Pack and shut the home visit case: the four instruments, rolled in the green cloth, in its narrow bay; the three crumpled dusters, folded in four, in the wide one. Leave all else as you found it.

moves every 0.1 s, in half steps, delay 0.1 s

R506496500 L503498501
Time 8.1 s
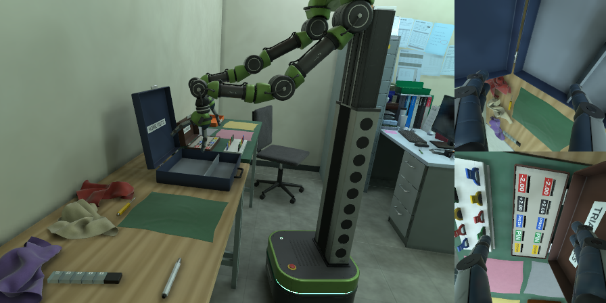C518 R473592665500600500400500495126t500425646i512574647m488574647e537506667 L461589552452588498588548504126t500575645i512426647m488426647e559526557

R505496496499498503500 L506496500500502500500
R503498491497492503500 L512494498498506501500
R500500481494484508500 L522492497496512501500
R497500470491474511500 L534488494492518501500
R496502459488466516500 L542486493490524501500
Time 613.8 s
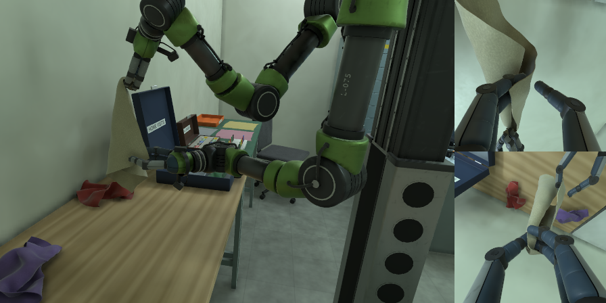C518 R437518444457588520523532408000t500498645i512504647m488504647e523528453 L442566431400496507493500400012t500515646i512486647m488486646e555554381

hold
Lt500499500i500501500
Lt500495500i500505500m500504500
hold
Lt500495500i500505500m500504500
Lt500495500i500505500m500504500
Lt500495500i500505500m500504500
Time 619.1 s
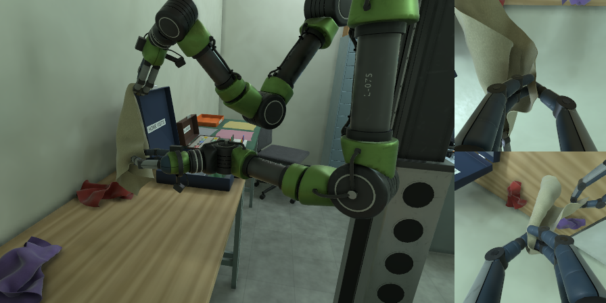C518 R441523449456587519535537414000t500498645i512504647m488504647e529535458 L444566428406509532468497405000t500504645i512498646m488495646e567553371

R521520521506482500500 L510494484488532487500
R522522522506482500500 L510494486488532487500
R524522522506480500500 L510494486485530486500
R524524522506480500500 L513494488485530486500
R526526523504478499500 L513492488483528486500
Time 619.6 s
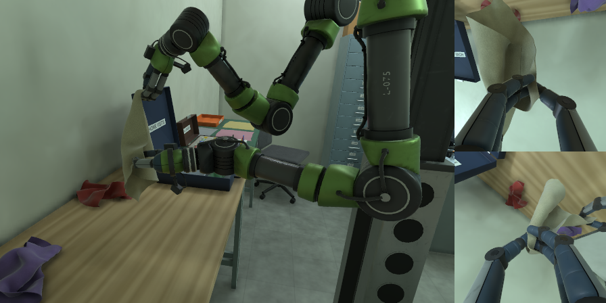C518 R444527453454587518546541421000t500498645i512503647m488504647e536541463 L445565425416520550447494415000t500504645i512498646m488495646e576551368

R526526523504478499500 L513492489482528489500
R526526523504478501500 L512492490482528489500
R526526521504478501500 L512494490480528490500
R526528521504478501500 L512494490480528490500
R526528521504478501500 L513492489481528491500
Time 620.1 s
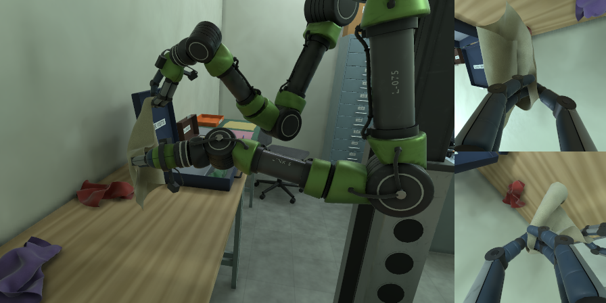C518 R449533457451586514557543430000t500498645i512503647m488504647e545546470 L448565423430534562431490428000t500504645i512499646m488495646e580550371

R526528521504478501500 L512492490479528492500
R526526521504478501500 L514494491479528492500
R526526523504478501500 L512494492477528493500
R526526523504478501500 L515494493477528495500
R528528521504480501500 L515494495475526495500
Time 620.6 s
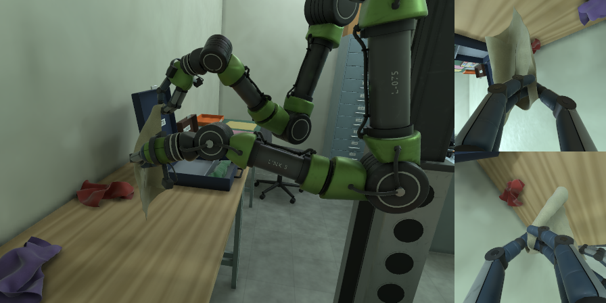C518 R454539461449586508568546442000t500498645i512503647m488504647e557551478 L450564420446549569417485446000t500504645i512499646m488495646e579551376

R528530521504482501500 L518494496473524496500
R529530518504484499500 L519494500472520496500
R531532518502484499500 L522494503469518495500
R531534518501486497500 L523494507467514496500
R533536517501486497500 L524494509466514498500
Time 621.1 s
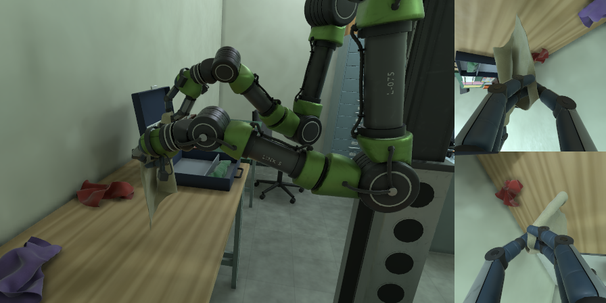C518 R459544465449586505574547451000t500498645i512503647m488504647e566553483 L453564420457562566410480461000t500504645i512499646m488495646e576552376

R533536517501488497500 L526494509466512498500
R533534517503488497500 L526494509465512501500
R532534515503488497500 L526494509465510501500
R532534515503488497500 L526494511465510503500
R532536515501488497500 L526494511466510505500
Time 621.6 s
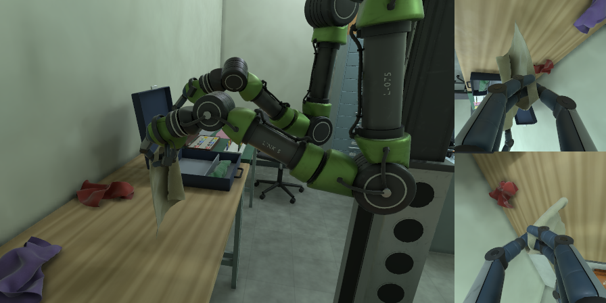C518 R465553468451587501579546460000t500498645i512503647m488504647e578554489 L459563421463578551407472476000t500504645i512499646m488495646e574552374

R532536515501488497500 L526494511468508504500
R532536515501488497500 L526496509468508504500
R530532514503488497500 L524496509470508505500
R527528512501490497500 L521496508473506507500
R520520510501492497500 L517498507478504505500
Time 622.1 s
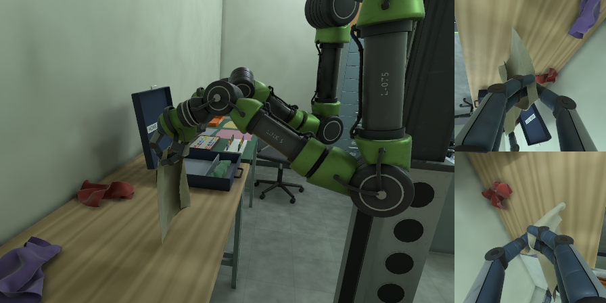C518 R471560471453588499583544467000t500498645i512503647m488504647e588553492 L463562423463586535407465488000t500504645i512499645m488495646e574552372

R515514508 L514498504486502502500
R509508503 L507498502492502502500
hold
hold
hold
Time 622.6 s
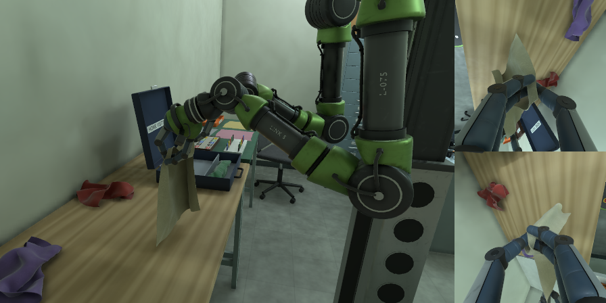C518 R473562472453588498585544469000t500498645i512503647m488504647e591552493 L465562423462588528408462493000t500504645i512499645m488495647e573552371

R502498499
hold
hold
hold
R501498497
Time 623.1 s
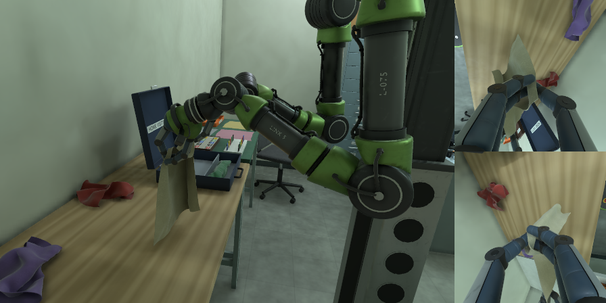C518 R474562472453588498585544469000t500498645i512503647m488504647e591552493 L465562423462588528408462493000t500504645i512499645m488495647e573552371

hold
hold
hold
hold
hold
